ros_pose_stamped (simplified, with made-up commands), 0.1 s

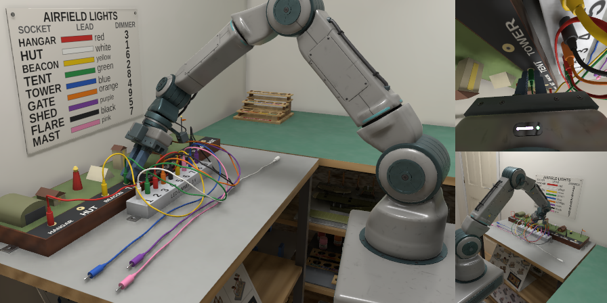R 667 26 57, 27 56 -78, -90 44 0, 13. Base. Camera 138 847 426, 31 -90 -31, -94 -33 0
pose: {position: {x: 0.6671, y: 0.0259, z: 0.0572}, orientation: {x: -0.501, y: 0.800, z: 0.176, w: 0.281}}
gripper: {position: 0.0131}
base: {forward: 0.0000, left: 0.0000, turn_left: 0.000}

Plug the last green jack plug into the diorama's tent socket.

pose: {position: {x: 0.6667, y: 0.0249, z: 0.0563}, orientation: {x: -0.502, y: 0.801, z: 0.173, w: 0.276}}
gripper: {position: 0.0256}
